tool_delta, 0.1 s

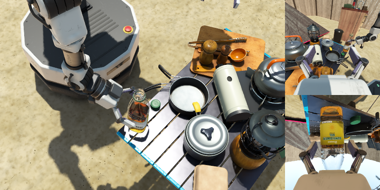R 15 889 448, 79 58 -23, 28 0 96, 89. L 270 703 744, -17 7 -98, -98 -10 17, 96. Camera 1395, 3 87 50, 100 -4 0

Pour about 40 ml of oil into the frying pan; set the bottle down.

R495500513500499501500 L500500500500500500500
